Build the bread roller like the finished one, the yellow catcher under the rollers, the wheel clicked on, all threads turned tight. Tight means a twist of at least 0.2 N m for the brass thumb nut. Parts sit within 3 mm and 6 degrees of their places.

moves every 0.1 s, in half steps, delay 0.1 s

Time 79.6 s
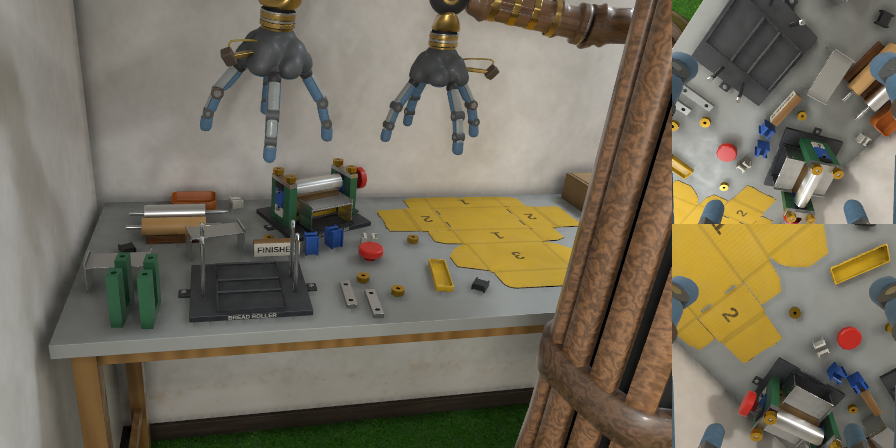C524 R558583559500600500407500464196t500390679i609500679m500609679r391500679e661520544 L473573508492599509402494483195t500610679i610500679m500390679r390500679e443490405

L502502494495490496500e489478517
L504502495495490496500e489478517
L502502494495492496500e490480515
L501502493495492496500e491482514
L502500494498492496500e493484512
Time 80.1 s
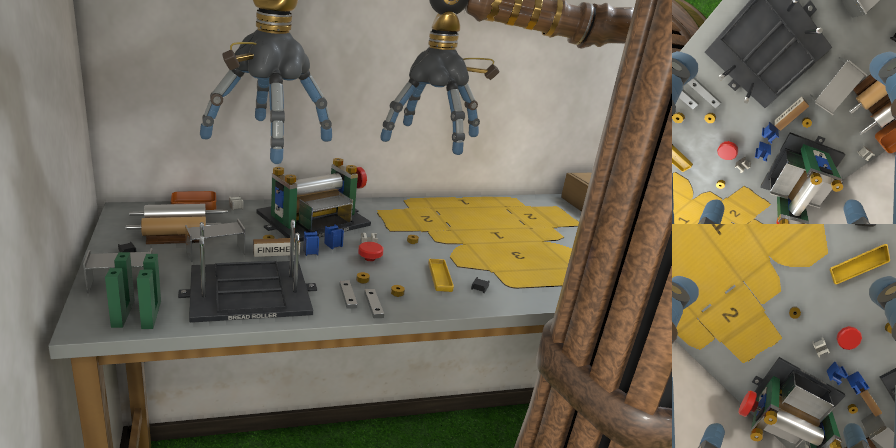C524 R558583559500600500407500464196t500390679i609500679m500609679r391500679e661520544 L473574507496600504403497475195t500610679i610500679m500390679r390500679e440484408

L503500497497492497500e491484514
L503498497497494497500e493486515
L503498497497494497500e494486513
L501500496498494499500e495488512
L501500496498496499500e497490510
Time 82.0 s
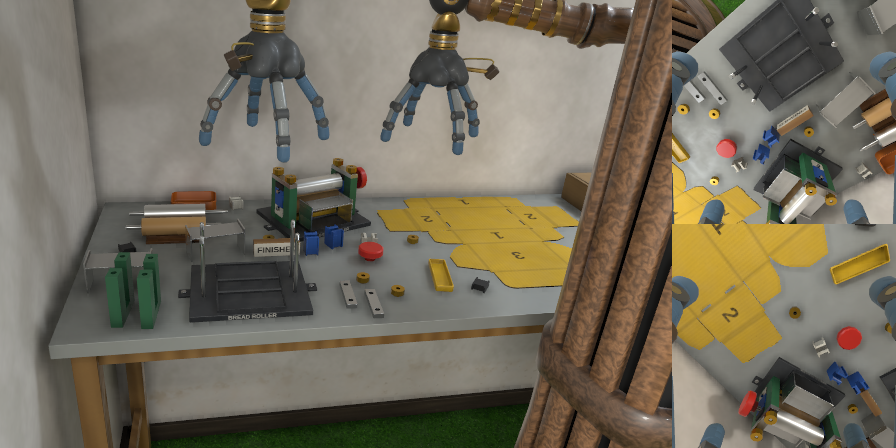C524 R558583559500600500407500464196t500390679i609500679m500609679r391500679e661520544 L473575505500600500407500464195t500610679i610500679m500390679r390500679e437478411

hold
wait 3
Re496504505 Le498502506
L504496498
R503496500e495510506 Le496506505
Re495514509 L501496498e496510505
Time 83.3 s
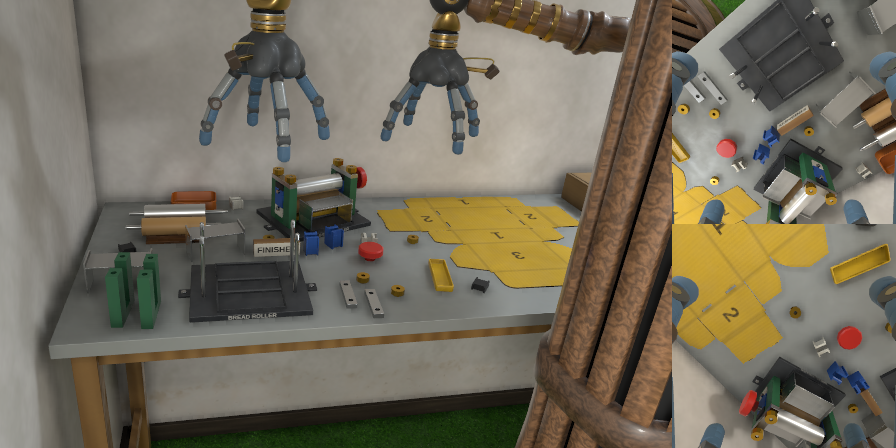C524 R558583560500600500407500464196t500390679i609500679m500609679r391500679e661527547 L473574505500600500407500464195t500610679i610500679m500390679r390500679e436482410

Re493522512 L503496500e495518506
Re493524512 Le495520506
Re491524514 Le496518505
Re491526514 Le495520503
Re491526514 Le495520503
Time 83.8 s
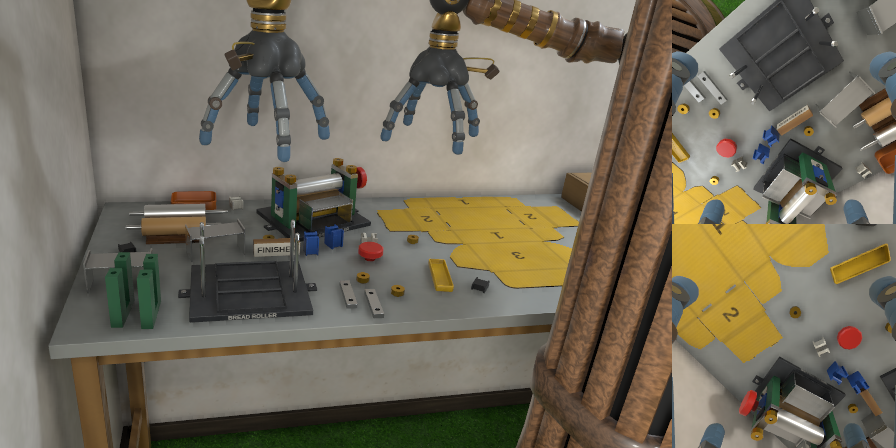C524 R558583560500600500407500464196t500390679i609500679m500609679r391500679e660534550 L473574505500600500407500464195t500610679i610500679m500390679r390500679e434487410

Re491524514 Le496520505
Re490524512 Le496520505
Re490524512 Le496520505
Re490524512 Le496520505
Re490522512 Le496520505
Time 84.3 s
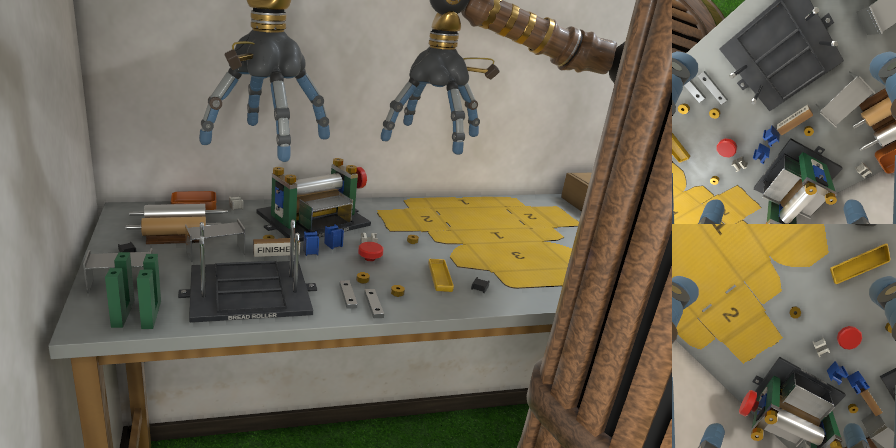C524 R558583560500600500407500464196t500390679i609500679m500609679r391500679e658541553 L473574505500600500407500464195t500610679i610500679m500390679r390500679e433493410

Re490522512 Le496518505
Re490522512 Le498518506
Re490522512 Le498520506
Re490520512 Le498520506
Re490520512 Le498518506
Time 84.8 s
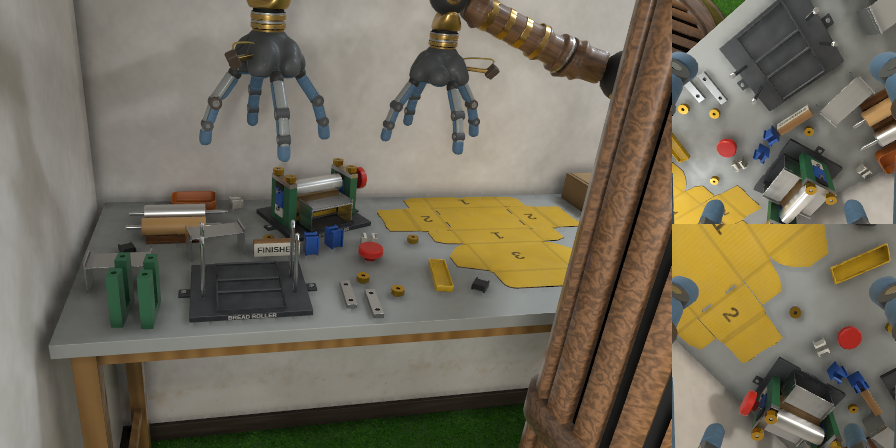C524 R558583560500600500407500464196t500390679i609500679m500609679r391500679e656547556 L473574506500600500407500464195t500610679i610500679m500390679r390500679e433497409

Re488520511 Le498518506
Re488520511 Le498518506
Re490518512 L501500498e498518506
R504500498e493512515 Le498518506
Re494504513 Le499514507
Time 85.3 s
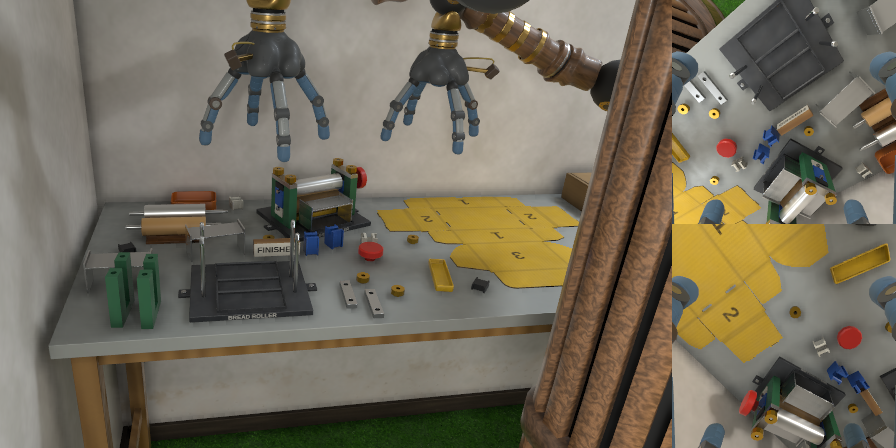C524 R558583559500600500407500464196t500390679i609500679m500609679r391500679e654553559 L473574505500600500407500464195t500610679i610500679m500390679r390500679e432502409

Re497500510 L504498498e499510507
Re496500507 L504500498e499510507
hold
R501500498e496500505 Le501506506
hold
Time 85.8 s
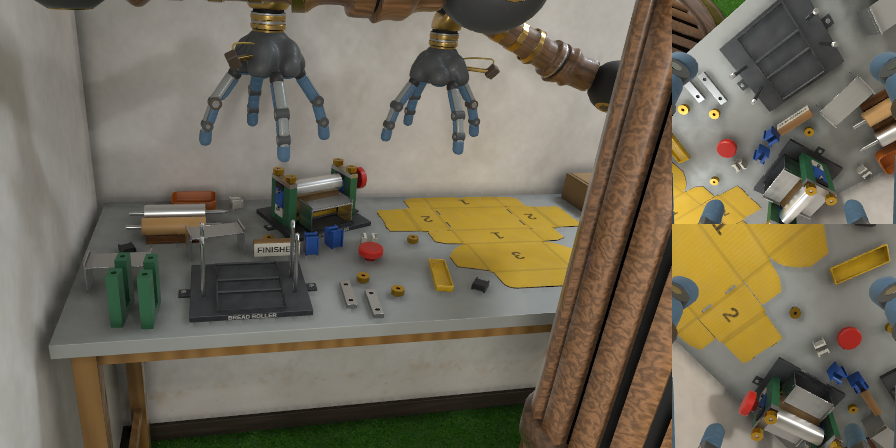C524 R558583559500600500407500464196t500390679i609500679m500609679r391500679e654553561 L473574505500600500407500464195t500610679i610500679m500390679r390500679e432503409

hold
hold
hold
R504506493500494500500t500502500i498500500m500498500r502500500e503494503
R504512485500486500500t500508500i492500500m500492500r508500500e509486508
R506520477500476500500t500512500i488500500m500488500r512500500e517478511
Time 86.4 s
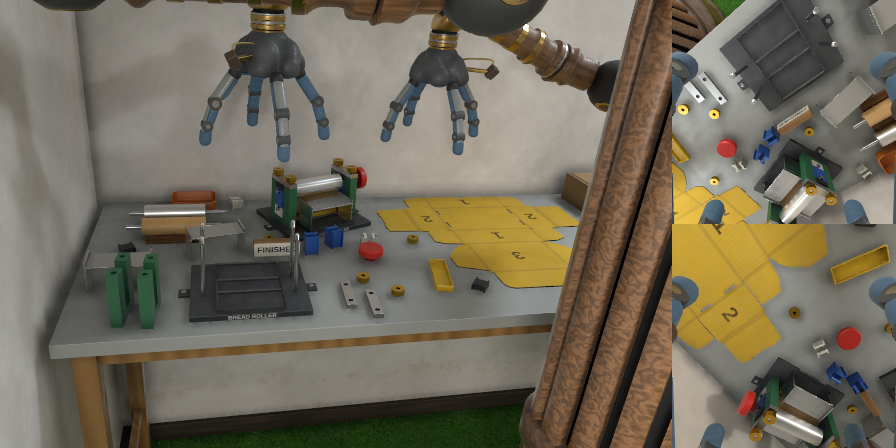C524 R558584558500600500408500461196t500392679i608500679m500608679r392500679e655551562 L473574505500600500407500464195t500610679i610500679m500390679r390500679e432503409

R507528469500466500500t500510500i489500500m500489500r511500500e521470515
R508536462500456500500t500508500i489500500m500489500r511500500e523458519
R508542455499450502500t500505500i489500500m500489500r511500500e521446522
R511544452499448502500t500505500i489500500m500489500r511500500e515438523
R511546452499446502500t500506500i489500500m500489500r511500500e510462513
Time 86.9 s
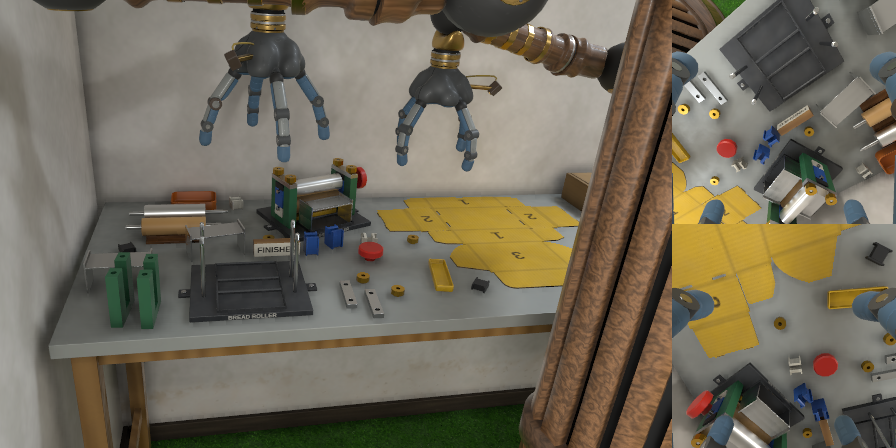C524 R559594549500600500430501429163t500407679i589500679m500589679r411500679e660539568 L473575505500600500407500464195t500610679i610500679m500390679r390500679e432504409

R509546451499446502500t500507500i489500500m500489500r511500500e499494502
R508546450499446502500t500508500i489500500m500489500r511500500e497510497
R508546450500446500500t500509500i489500500m500489500r511500500
R509546451500446500500t500509500i489500500m500489500r511500500
R509546451499446502500t500509500i488500500m500488500r512500500
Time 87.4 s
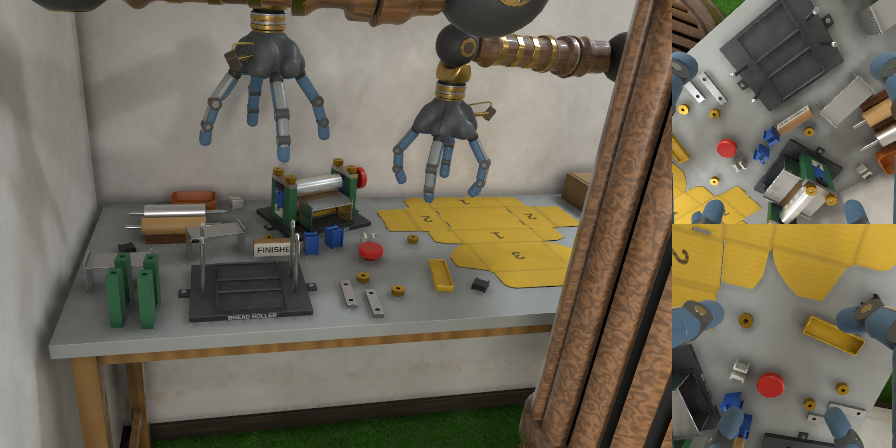C524 R561607535500600501475501403134t500419679i572500679m500572679r428500679e660539567 L473574505500600500407500464195t500610679i610500679m500390679r390500679e432504409

R509546451499446502500t500509500i488500500m500488500r512500500
R509546451500446500500t500509500i488500500m500488500r512500500
R509546451500446500500t500511500i487500500m500487500r513500500e485518493
R508546450500446500500t500512500i487500500m500487500r513500500e486522491
R508548450500448500500t500512500i494500500m500494500r506500500e481514495
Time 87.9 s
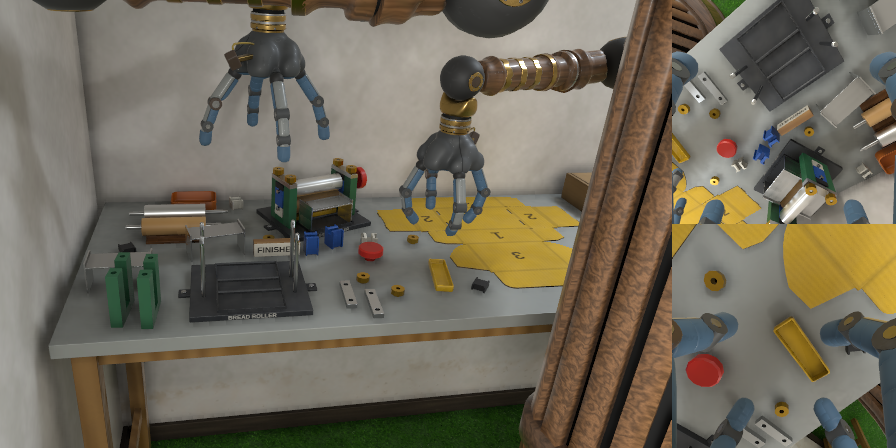C524 R563621522500600500527500404100t500435679i554500679m500554679r446500679e656543566 L473575505500600500407500464195t500610679i610500679m500390679r390500679e432504410

R508550452499450502500t500513500i495500500m500495500r505500500
R509552458499452502500t500512500
R507552467500462500500t500508498i485500496m500485496r515500496
R505548475500474500500t500502500i499500500m500499500r501500500
R504536483499484502500t500502500i502500500m500502500r498500500
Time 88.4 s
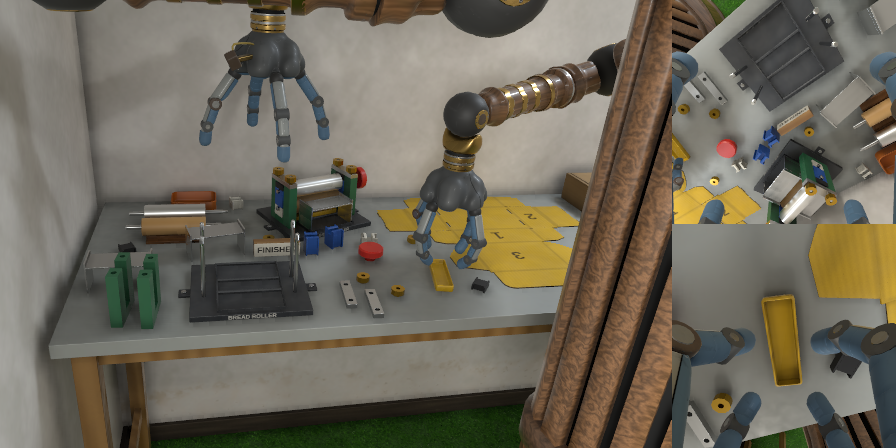C524 R564635511500600500565500424070t500452678i541500678m500541678r459500678e650546565 L473575505500600500407500464195t500610679i610500679m500390679r390500679e432504410

R505524488500490503500
R505512494t500501500
R503502497500498500500
hold
hold
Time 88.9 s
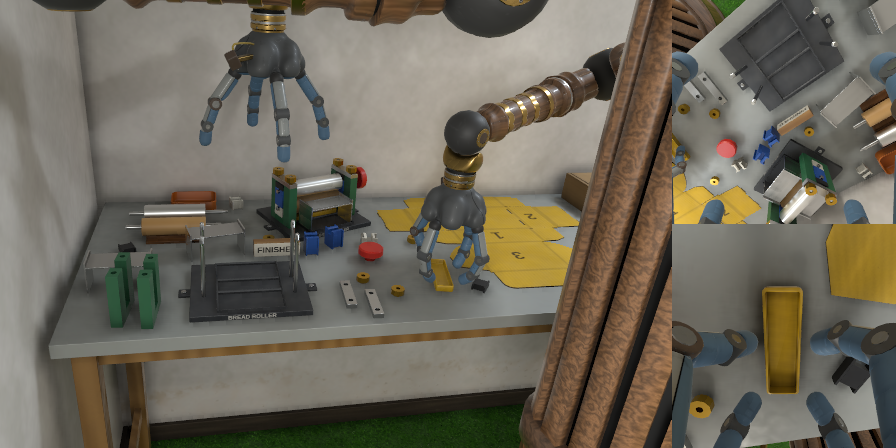C524 R564640509500600500571500429074t500453679i546500679m500546679r454500679e650547564 L473574505500600500407500464195t500610679i610500679m500390679r390500679e432504410

hold
hold
R504498498
hold
R503498500
R503498500
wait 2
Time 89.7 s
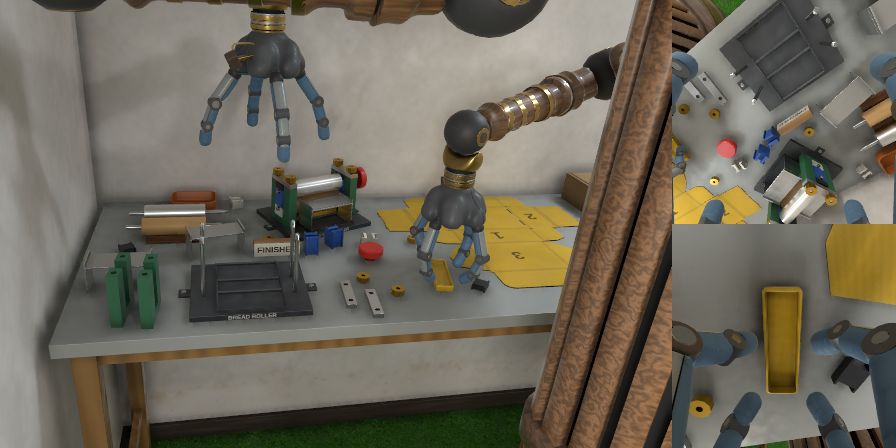C524 R565639509500600500570500429074t500453679i546500679m500546679r453500679e650547564 L473575505500600500407500464195t500610679i610500679m500390679r390500679e432504410

R500506500
R499512502500502500500
R500516500
R501516498
R503516500
R503514500
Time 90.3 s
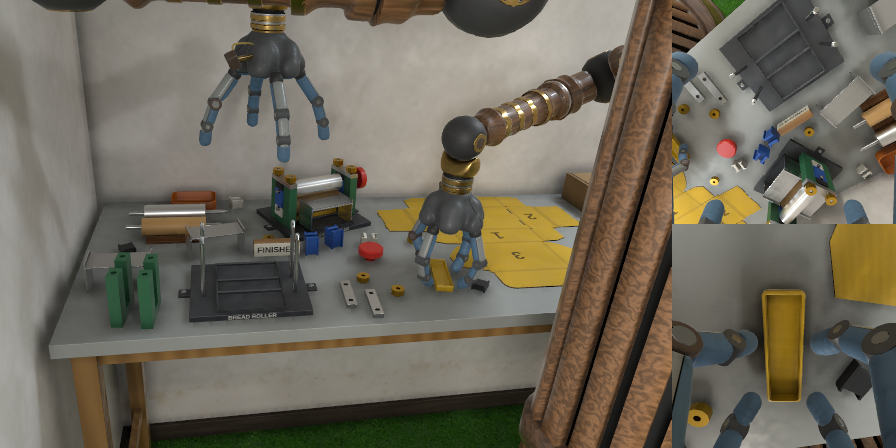C524 R564643509500600500570500428074t500453679i546500679m500547679r453500679e650549563 L473575505500600500407500464195t500610679i610500679m500390679r390500679e432504410

R503508500
hold
hold
Rt500505500i496500500m500496500r504500500 L486490504
L467480509
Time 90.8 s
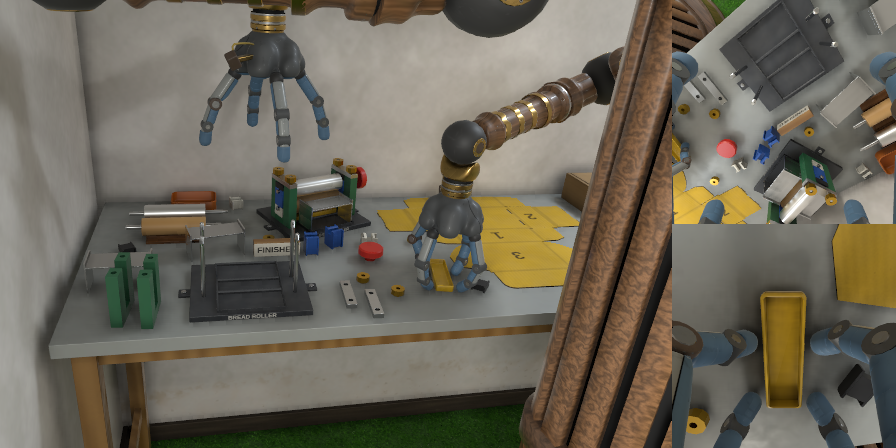C524 R564644509500600500570500428073t500454679i546500679m500546679r454500679e650549563 L472574506500600500407500464195t500610679i610500679m500390679r390500679e432503409

Rt500505500i496500500m500496500r504500500 L443468513
Rt500505500i496500500m500496500r504500500 L422460519
Rt500505500i496500500m500496500r504500500 L407452522e500474500
Rt500505500i496500500m500496500r504500500 L399446525e501466508
Rt500505500i496500500m500496500r504500500 L396444526e500470516
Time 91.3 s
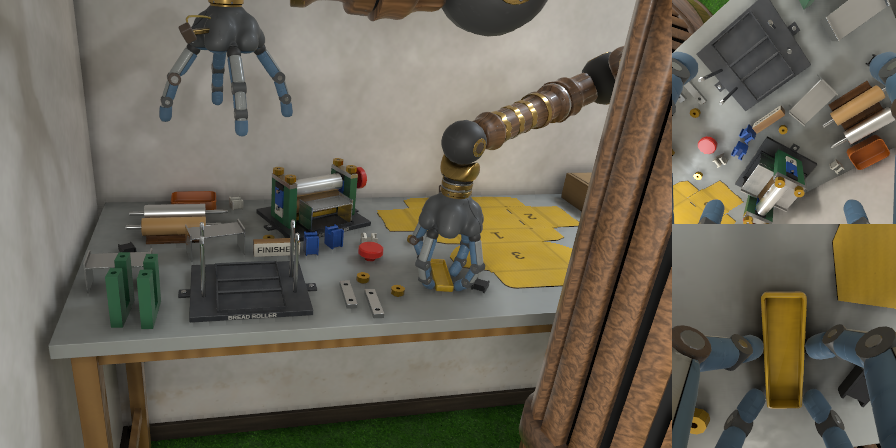C524 R564645509500600500570500428059t500462679i540500678m500540678r460500678e650550563 L449563511501600500407501464195t500610679i610500679m500390679r390500679e432497408

R503498497t500505500i496500500m500496500r504500500 L399446525e500476526
R497484497t500500499i499500500m500496500r504500500 L404448525e500474526
R490462497500504500500t500499500i501499500m500501500r505500500 L418458521e500482528
R468436492500514500500t500507497i492499497m500492497r507500497 L442466514e500486528
R442424486500524500500t500514495i482500493m499483493r516500493 L462478508e500490518
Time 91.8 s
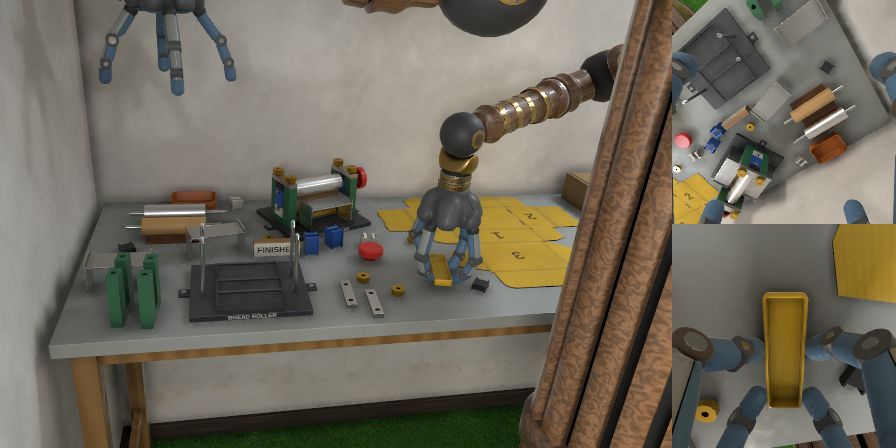C524 R560637509500600500566500425054t500464679i539500679m501538679r464500679e647547564 L425551518501600500407501464195t500610679i610500679m500390679r390500679e432491414

R414428481500534500500t500518493i475500489m499476490r522500489 L483488502
R395438476500540500500t500515493m499478490r521501490
R388442475500542500500i479495490m497481491r519504491
R388444475502544501500t500512494i479491490m495484492r516508492e392492471
R390444477502544501500i480490491m494484493r516509493e395484468
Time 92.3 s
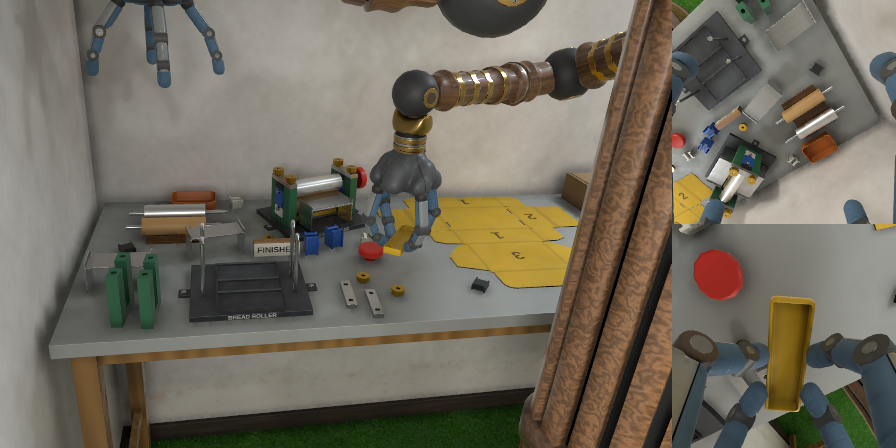C524 R532620503501600500534500406043t500469677i534505677m504532676r469495676e621547558 L422550518500600500407500464195t500610679i610500679m500390679r390500679e432490414

R390444477500544503500e397482462
R390444477500542503500i479489491m493484493r516510493e399478459
R391444478500542503500e400474454
R390448477500544503500i479488490m492484492r516511492e401472447
R385458476502546501500e402470437
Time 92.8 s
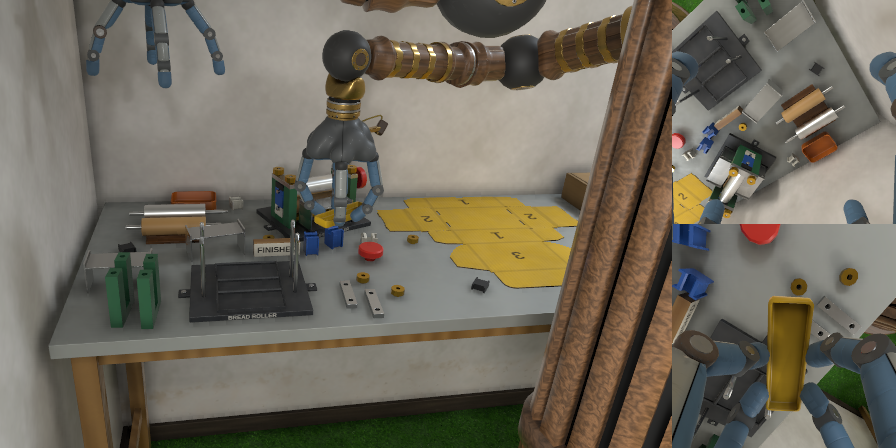C524 R501605497501600500493500400043t500469677i534505678m504532677r469496676e593540546 L422550518500600500407500464195t500610679i610500679m500390679r390500679e432490414

R383474476502546501500i479486489r516512492e402472427
R383490476500546503500e407474421 L503498500
R387518477502544504500i479485489m491484492r516513492
R397544480502540504500
R429580486502530504500i479484489m489484492
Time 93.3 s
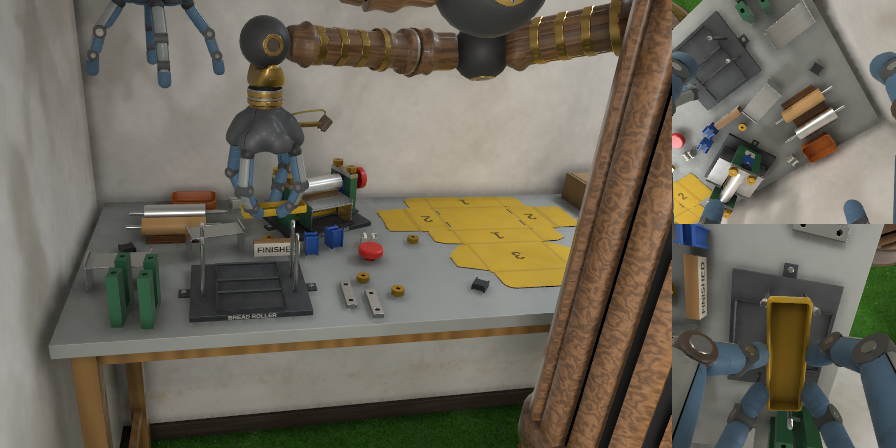C524 R467608489502600499450500414044t500469677i535504678m504532677r469497676e568535522 L422550518500600500407500464195t500610679i610500679m500390679r390500679e432490415

R457608493503518505500
R481616498503508505500r515514492e485538446
R496610502e492536457
R502584504m488484492r515515492
R506556502
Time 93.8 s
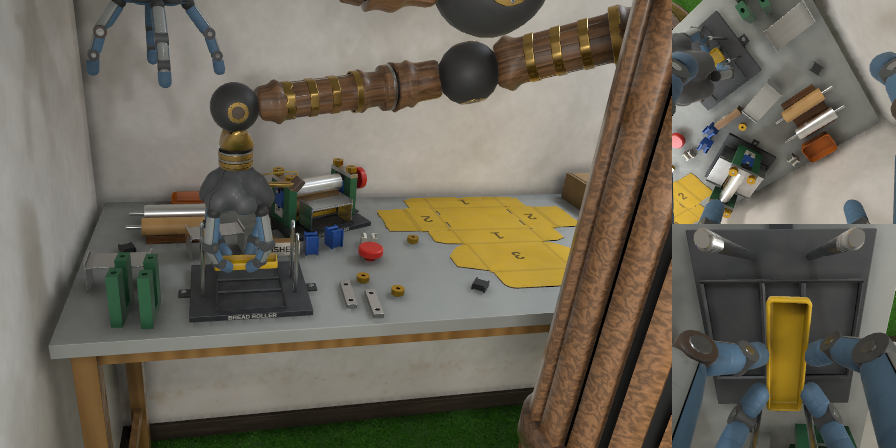C524 R462634489501600500444500417044t500469677i535504678m504532677r469497676e563544508 L422550518500600500407500464195t500610679i610500679m500390679r390500679e432490415

R505526504
R504508501t501513494m486484492
hold
hold
hold
hold
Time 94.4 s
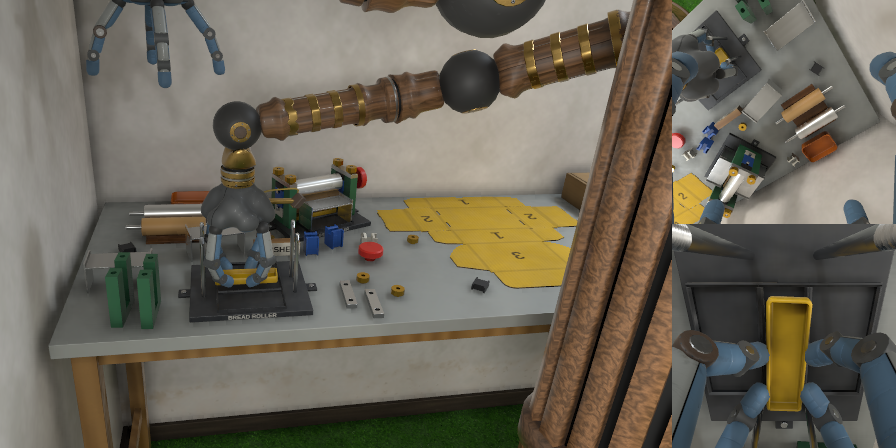C524 R463638489500600500445500417044t500469677i534504678m504532677r469497676e564546508 L422550518500600500407500464195t500610679i610500679m500390679r390500679e432490415

Rt501513494m485484492
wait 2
R507500501499498502500
R510502500499496502500
R510504500500496503500t501513494m484484492
R508504499500496503500
R507504501
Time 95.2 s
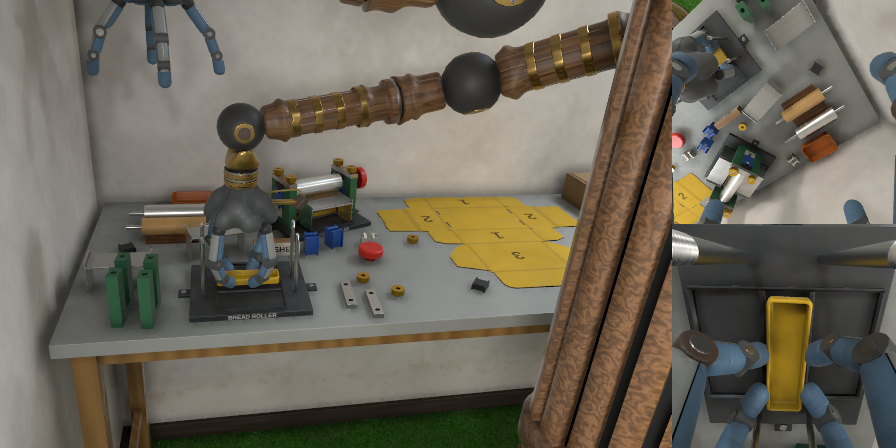C524 R464639489498600500447499415044t500469677i534504677m503532677r469497676e566547510 L422550518500600500407500464195t500610679i610500679m500390679r390500679e432490415

R504504501
R503504500
R504502498
R504500498
R504500498
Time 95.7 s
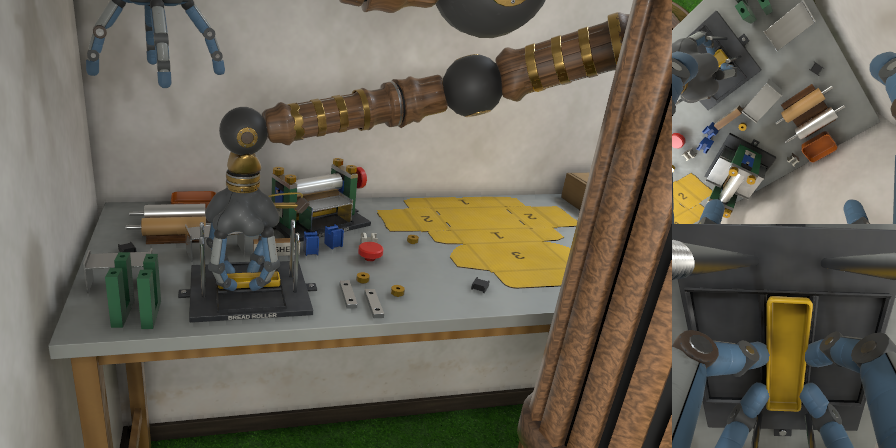C524 R464640490498600500448499415044t500469677i534504677m503532677r469497676e566548510 L422550518500600500407500464195t500610679i610500679m500390679r390500679e432490415

hold
hold
Rt501507497i489496496m496491497r508504497
Rt500500501i499500500m500499500r501500500
Rt500499500i501500500m500501500r499500500
Rt500498500i502499500m499502500r498501500
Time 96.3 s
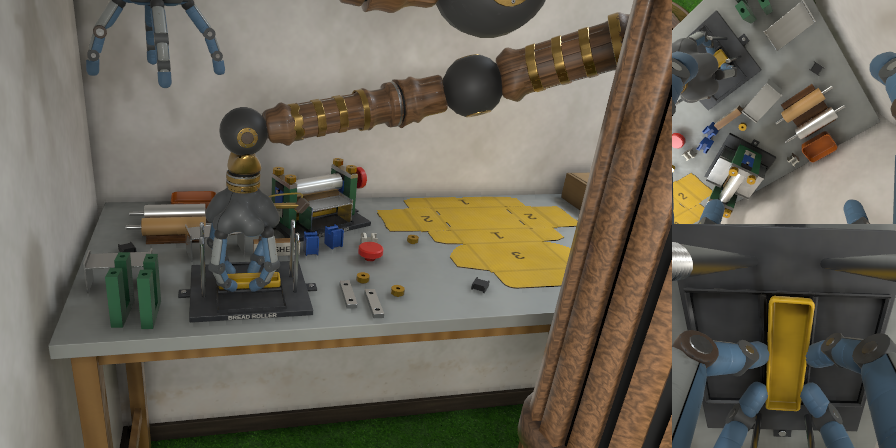C524 R464640490498600500448499415046t500468678i536506678m504533677r468495677e566548510 L422550518500600500407500464195t500610679i610500679m500390679r390500679e432490415

Rt500497500i502498500m499502500r498502500
R503498500t500497500i503498500m499503500r497502500
R503488500t500489501i509496501m498509501r490503501
R504480498t500487501i511495501m497511501r488504501
R504482498t500492501i507496501m497507501r492502502
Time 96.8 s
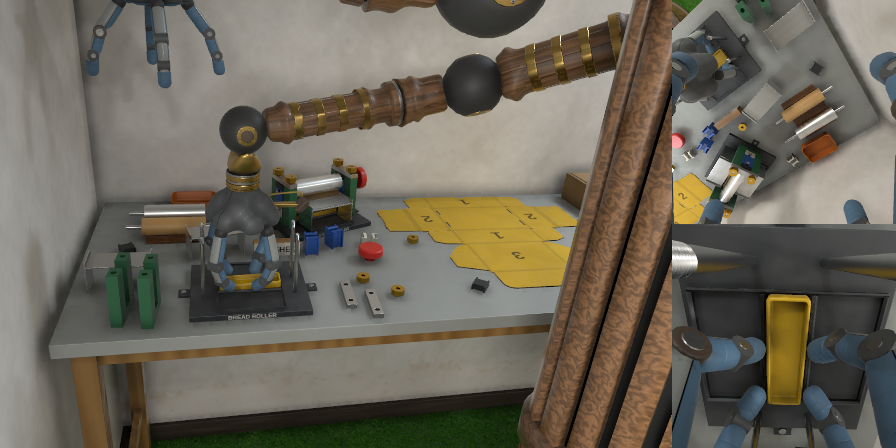C524 R464638489498600500448499415065t500457678i544502678m502542678r459499678e566547511 L422550518500600500407500464195t500610679i610500679m500390679r390500679e432490415

Ri501498500r497501501
Rt500501500i499500500
hold
R503494500t500497500i503500500m500504500r496500500
R503480500t500491500i509500500m500509500r491500500
R503460500t500486500i514500500m500514500r486500500
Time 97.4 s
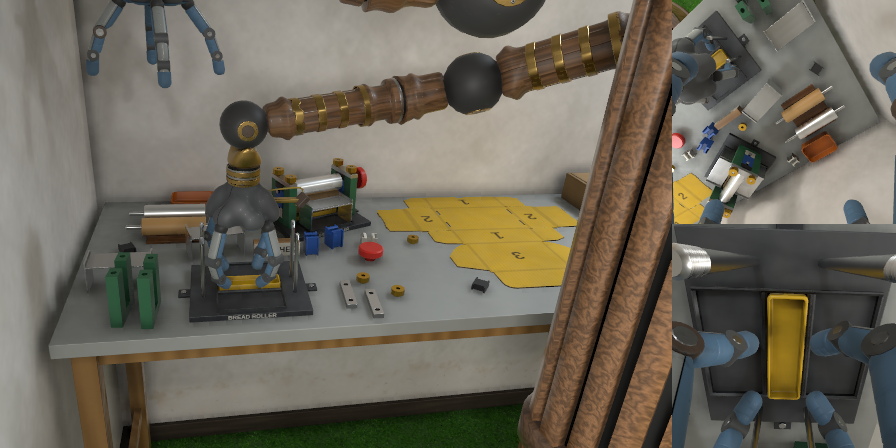C524 R464636490498600500448499415077t500451679i548500678m500548678r452500679e566547512 L422550518500600500407500464195t500610679i610500679m500390679r390500679e432490415

R503434500t500487500i513500500m500513500r487500500e494470513
R503410497500498500500e492458519
R495394493500496503500t500497500e490454518
R484388484499490507500e490454512
R463402469500476516500e483456499
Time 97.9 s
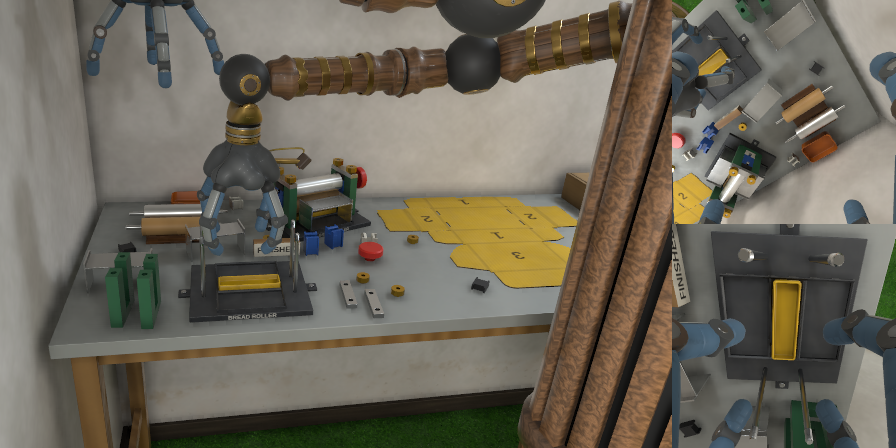C524 R462612488495600500451497413103t500439679i561500678m500561679r439500679e566537519 L422550518500600500407500464195t500610679i610500679m500390679r390500679e432490415

R443428456501466524500e479468485
R428462446503458531500e478486474
R421492442506454534500e481500466
R419518441509454536500e481512461
R422536444509458536500
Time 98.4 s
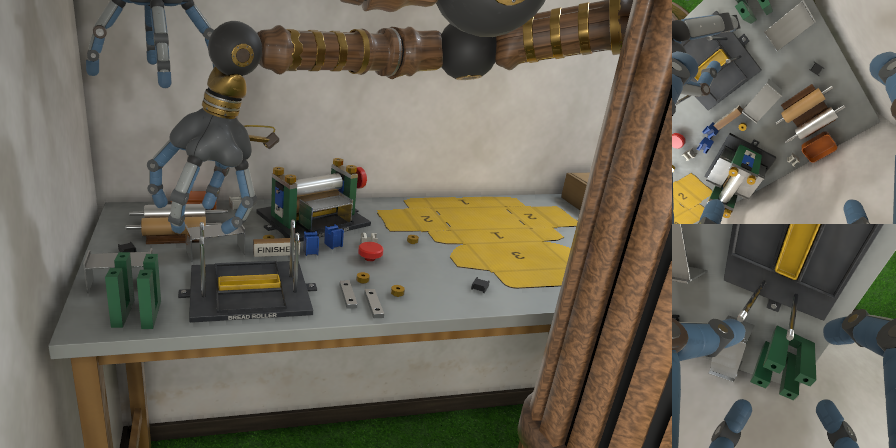C524 R441604474469595497490493401103t500439679i561500678m500561679r439500679e561533512 L422550518500600500407500464195t500610679i610500679m500390679r390500679e432490415

R437554453509466530500
R456564466508474525500
R474554478506484518500
R489540488504492511500
R497520495
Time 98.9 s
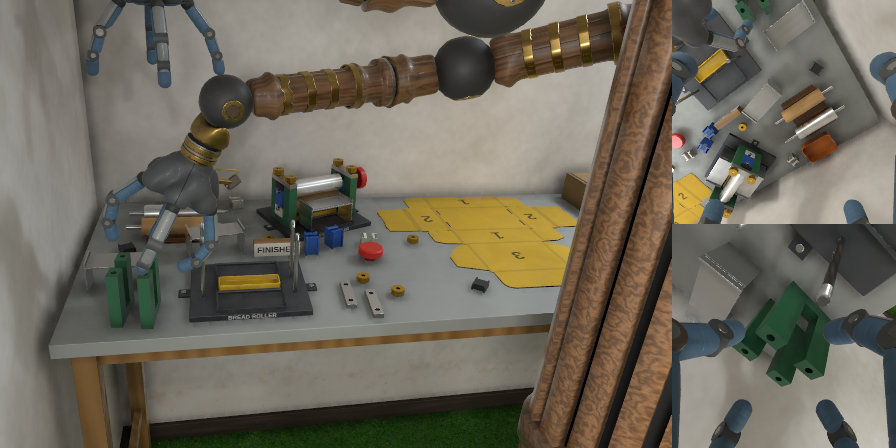C524 R428617466453588494512500401103t500439679i561500678m500561679r439500679e560541504 L422550518500600500407500464195t500610679i610500679m500390679r390500679e432490415

hold
hold
hold
hold
R504506501502500501500
R504512501502502501500
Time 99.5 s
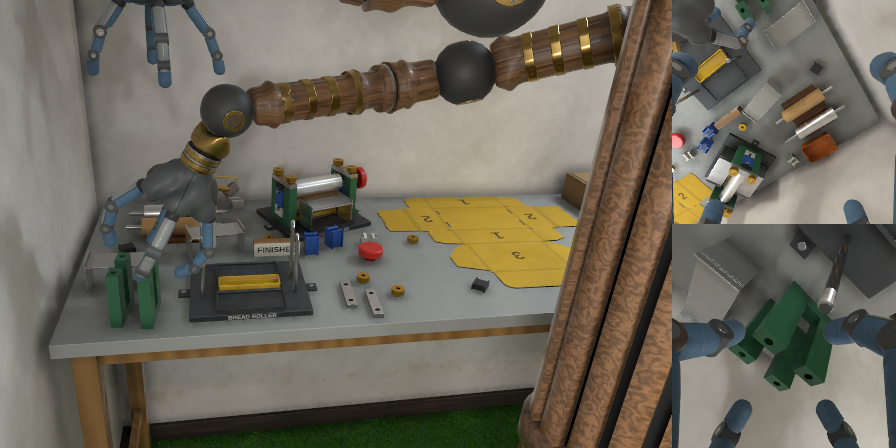C524 R428618466452588494512500401103t500439679i561500678m500561679r439500679e560542504 L422550518500600500407500464195t500610679i610500679m500390679r390500679e432490415

R504516501
R506518499
R504520498
R503518500
R503510500
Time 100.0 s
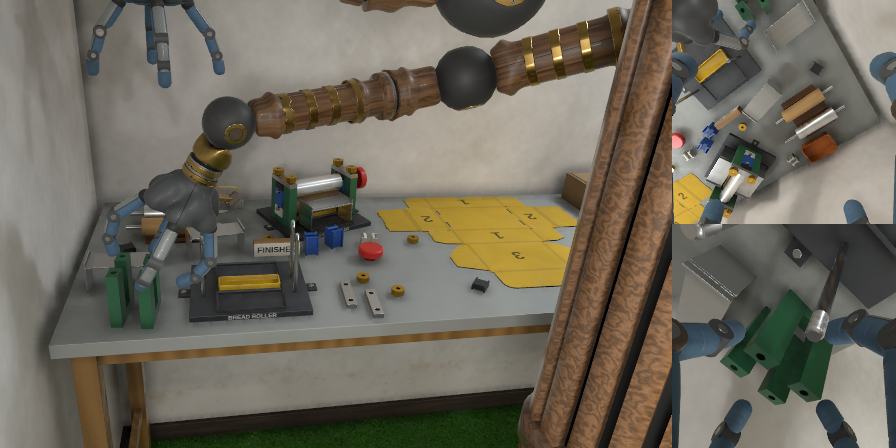C524 R428624466452588495511500401103t500439679i561500678m500561679r439500679e561544502 L422550518500600500407500464195t500610679i610500679m500390679r390500679e432490415

hold
hold
Rt500503500i498500500m500498500r503500500
Rt500508500i492500500m500492500r508500500
Rt500512500i489500500m500489500r512500500
Rt500512500i489500500m500488500r512500500
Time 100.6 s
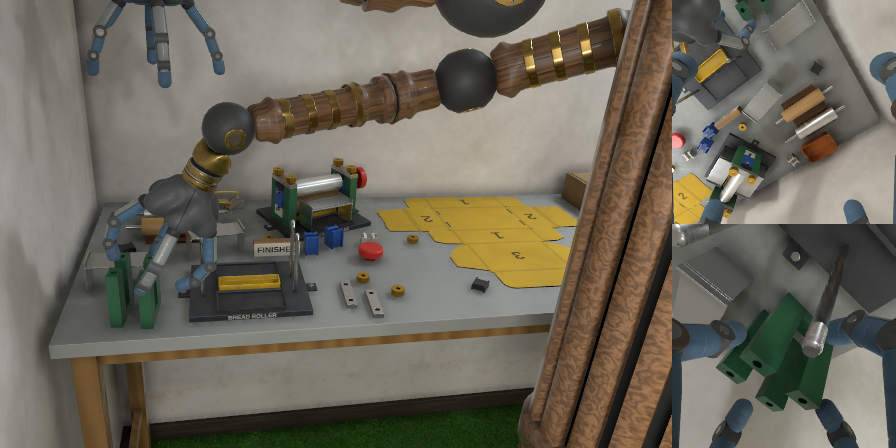C524 R428625466452588495511500401093t500444679i557500679m500557679r444500679e561544501 L422550518500600500407500464195t500610679i610500679m500390679r390500679e432490415

Rt500512500i489500500m500489500r512500500
Rt500499499i489500500m500501500r512500500
Rt500498499i489500500r512500500
Ri490500500r505500500
Ri496500500r505500500
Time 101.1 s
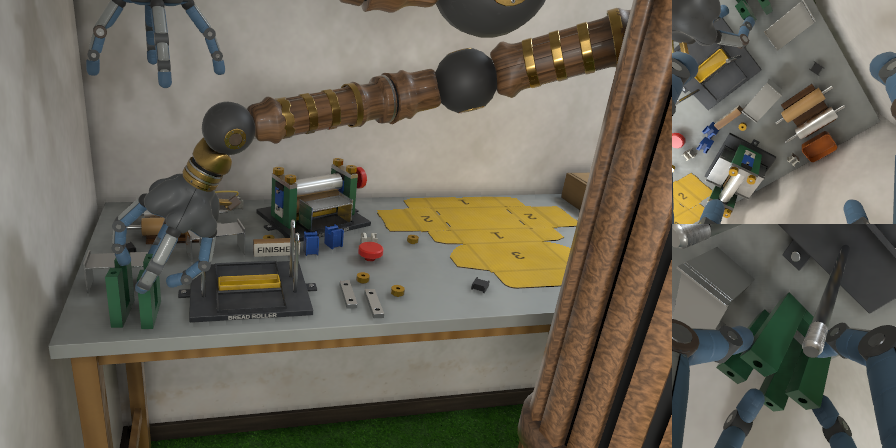C524 R428625466452588495511500401087t500447679i540500679m500554679r462500679e561544501 L422550518500600500407500464195t500610679i610500679m500390679r390500679e432490415

Rt500501500m500499500r501500500
Rt500512496i486500494m500483495r516500493
Rt500524492i471500485m500467488r530500484
R504494498t500531487i463500477m500456480r538500476
R506480499i475500485r525500485
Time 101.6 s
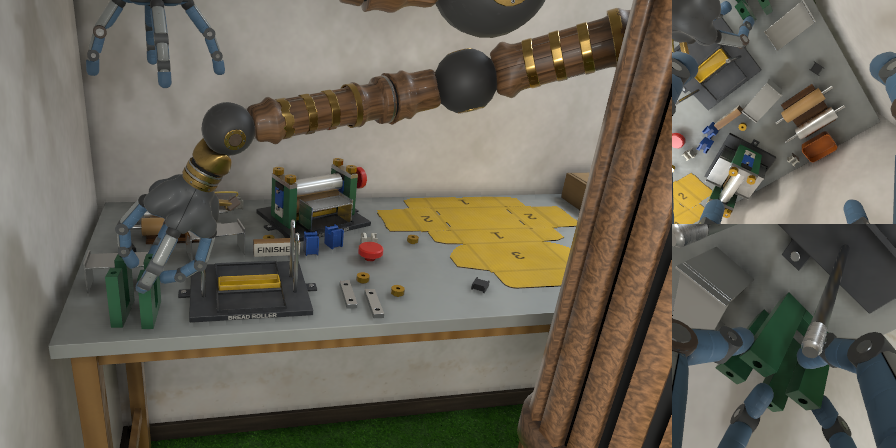C524 R428625466452588495511500401082t500450678i517500669m501551678r485500669e561544501 L422550518500600500407500464195t500610679i610500679m500390679r390500679e432490415

R509458502t500532487i489500495m499456480r511500495e497480513
R516430506i493500498m498456480r507500498e502470533
R526406509500498500500i492500496r507500496e509466546
R541394516e517466558
R550390521500498500500e522462565
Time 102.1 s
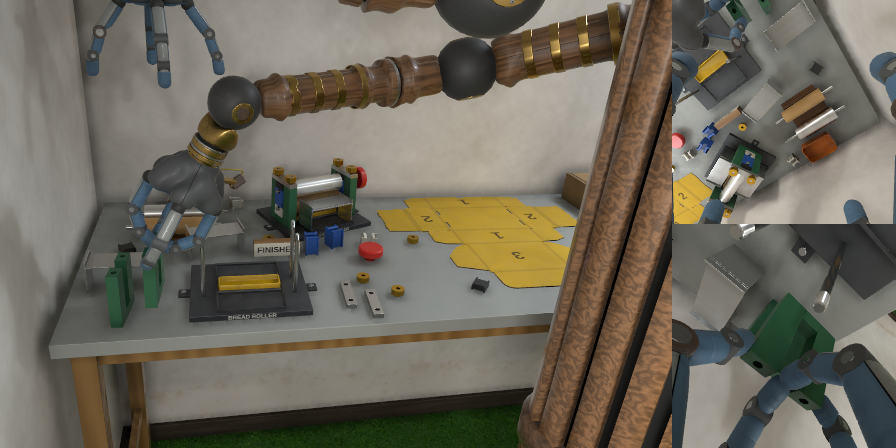C524 R432609468452587495512501401081t500451678i509500666m501551678r494500665e564538514 L422550518500600500407500464195t500610679i610500679m500390679r390500679e432490415

R558392524498496499500
R564396527
R579418534498496499500
R593442541e561490576
R606468548501496498500e571498577
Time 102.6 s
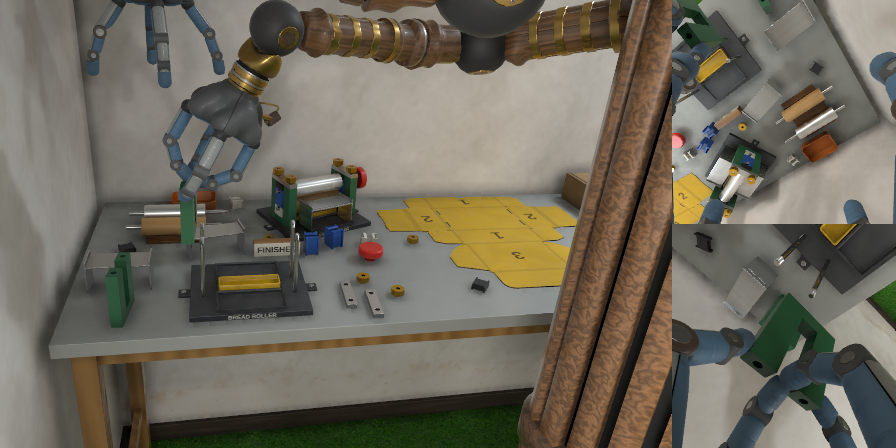C524 R450584476451587493514500401081t500451678i508500666m500551678r494500665e577532535 L422550518500600500407500464195t500610679i610500679m500390679r390500679e432490415

R611486550501494498500e581512572
R613498549500494497500e587518567
R610500549500494497500e591520559
R599512543e586524547
R583526535498496499500e576528534
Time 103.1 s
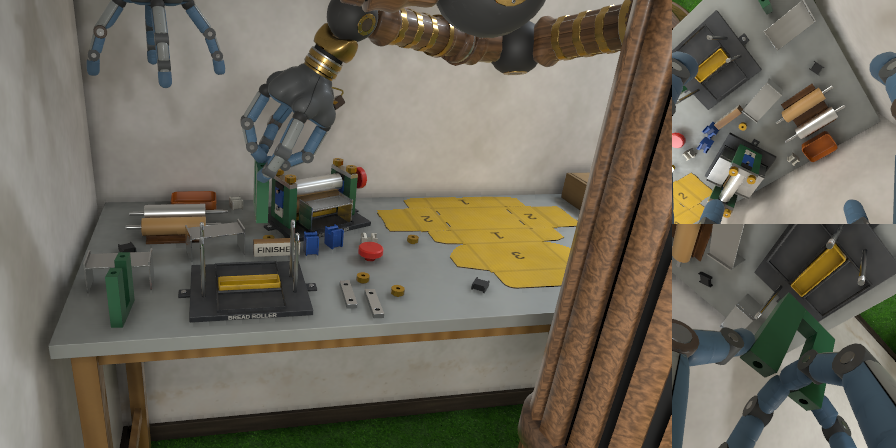C524 R479582490452587492518501402081t500451678i508500666m501551678r494500665e602537553 L422550518500600500407500464195t500610679i610500679m500390679r390500679e432490414

R555532522e552524519
R531528513
R513514503
hold
R503498500
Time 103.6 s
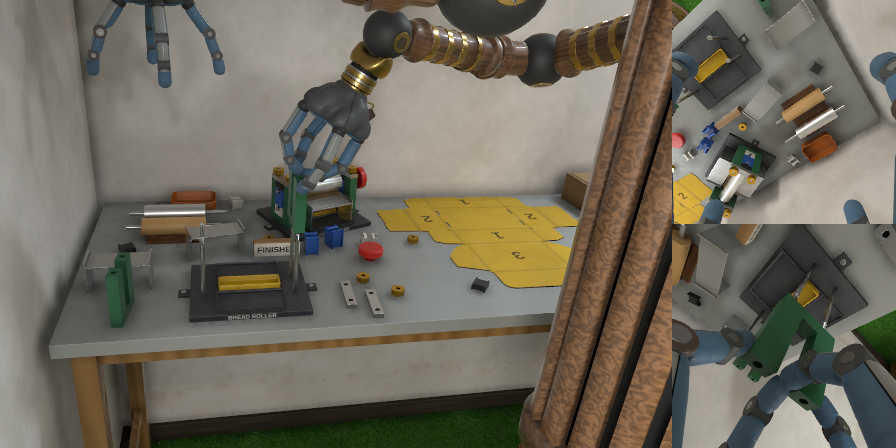C524 R489589494452587491520500402081t500451678i508500666m501551678r494500665e610541556 L422550518500600500407500464195t500610679i610500679m500390679r390500679e432490414

hold
hold
hold
R502498501
R502502504
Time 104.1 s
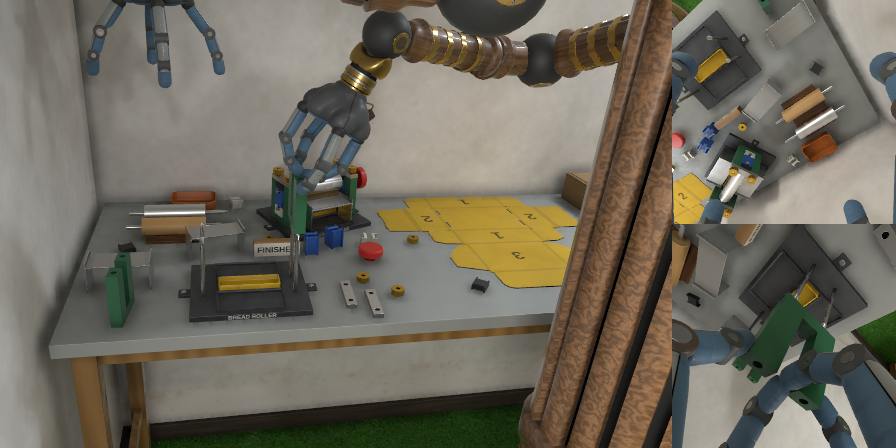C524 R489589494452587491520500402081t500451678i508500666m501551678r494500665e610541556 L422550518500600500407500464195t500610679i610500679m500390679r390500679e432490414

R503504503
R503502500
R504500498
R504500498
R504502498
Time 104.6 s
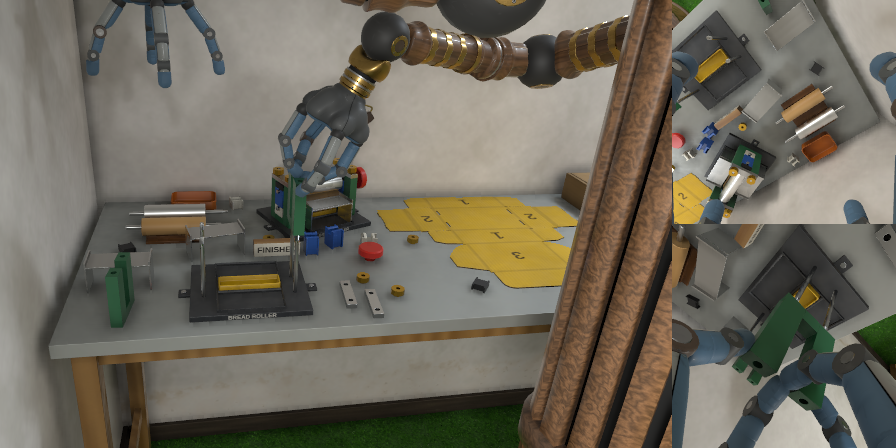C524 R489591495453588491520500402081t500451678i508500666m501551678r494500665e611542556 L422550518500600500407500464195t500610679i610500679m500390679r390500679e432490414

R504502498
R503506500
R503508500
hold
R504498498
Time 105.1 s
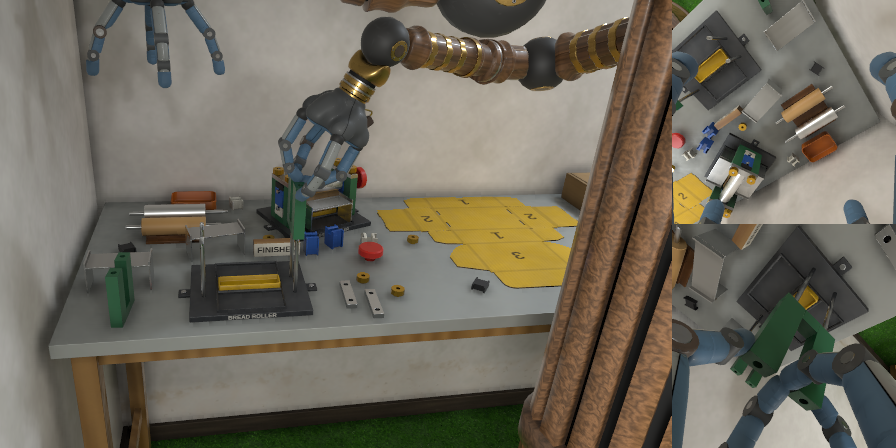C524 R489593495452587491520500402081t500451678i508500666m501551678r494500665e611543556 L422550518500600500407500464195t500610679i610500679m500390679r390500679e432490414

hold
hold
R503514497501500498500
R501534498
R501552498
R503562500
